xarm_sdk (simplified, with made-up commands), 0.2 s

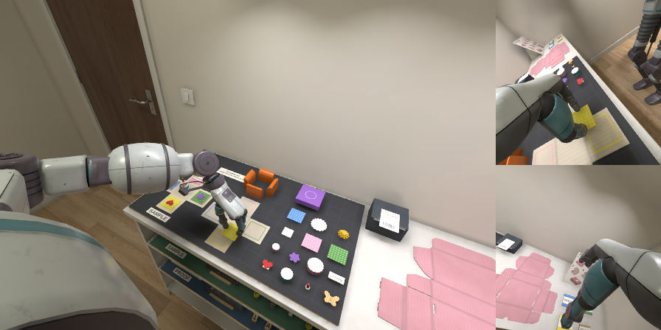R 631 -441 534, 0 0 -100, 100 0 0, 119, tips 21 -14 152, 30 130 154, 6 130 155. L 495 416 67, 0 0 -100, -15 99 0, 19, tips 21 -31 153, 23 -85 155, 9 -56 79. Base. Head 39 37. Camera 141 55 723, 62 51 -60, 63 -77 0
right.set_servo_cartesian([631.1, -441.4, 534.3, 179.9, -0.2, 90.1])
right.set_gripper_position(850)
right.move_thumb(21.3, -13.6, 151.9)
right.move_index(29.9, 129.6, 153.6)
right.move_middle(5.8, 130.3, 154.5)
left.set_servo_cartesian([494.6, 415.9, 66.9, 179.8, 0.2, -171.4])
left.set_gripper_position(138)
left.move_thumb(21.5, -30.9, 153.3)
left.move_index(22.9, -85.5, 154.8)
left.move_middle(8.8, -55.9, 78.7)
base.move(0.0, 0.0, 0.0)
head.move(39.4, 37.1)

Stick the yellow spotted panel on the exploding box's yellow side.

right.set_servo_cartesian([631.3, -441.4, 534.2, 180.0, -0.1, 90.1])
right.move_thumb(21.2, -13.5, 151.9)
left.set_servo_cartesian([472.8, 438.2, 55.5, 179.8, -0.1, -171.4])
left.set_gripper_position(31)
left.move_thumb(22.5, -41.9, 151.1)
left.move_index(24.4, -73.4, 152.1)
left.move_middle(8.9, -55.9, 78.6)
base.move(0.1, -0.1, 0.0)
